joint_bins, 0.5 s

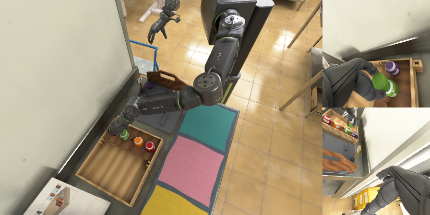R joints 138 13 -139 141 46 -43 124, 378 -29 223, 0 0 -100, 92 39 0, 81, tips 13 -10 103, 18 89 104, 3 90 105, -11 90 102, -24 88 86. L joints 78 67 -98 74 67 -38 39, 587 496 114, 0 0 -100, -96 -29 0, 38, tips 12 -13 104, 20 -64 105, 6 -63 105, -8 -36 47, -18 -35 43. Torso joints 842. Base. Camera 381 839 857, 0 -53 -85, -100 5 -3

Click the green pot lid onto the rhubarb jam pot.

128 128 128 128 128 128 128 255 128 128 128 128 128 128 128 128 128 128 128 128 128 128 128 124 126 127 125 127 133 130 71 128 128 128 128 128 128 128 128 128 128 128 128 128 128 128 128 128 128 128
